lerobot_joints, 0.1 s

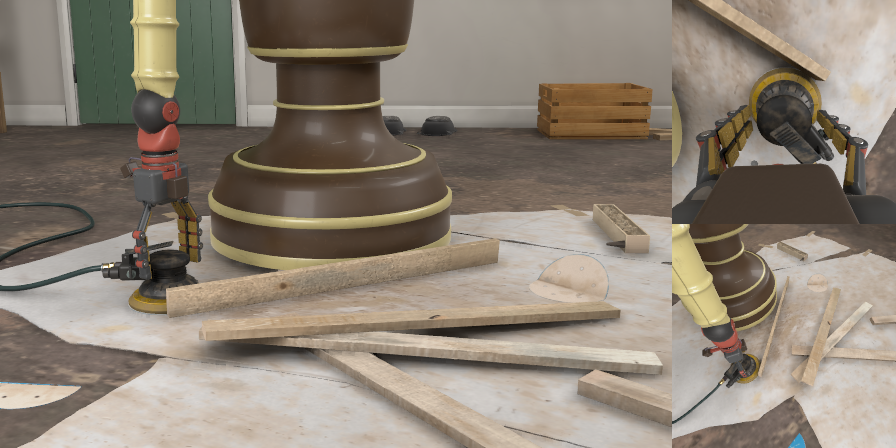R joints 32 103 15 58 0 5 -96, 424 -244 75, -2 1 -100, 91 -42 -3, 104. Torso joints 20. Camera 1802 228 505, -96 -12 -25, -12 99 -1
{"j1.pos": 31.8, "j2.pos": 102.7, "j3.pos": 15.1, "j4.pos": 58.2, "j5.pos": -0.3, "j6.pos": 5.1, "j7.pos": -96.4, "grip.pos": 79, "t1.pos": 20.1}

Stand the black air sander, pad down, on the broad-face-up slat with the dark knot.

{"j1.pos": 31.8, "j2.pos": 102.7, "j3.pos": 15.1, "j4.pos": 58.2, "j5.pos": -0.6, "j6.pos": 5.1, "j7.pos": -96.1, "grip.pos": 48, "t1.pos": 20.1}
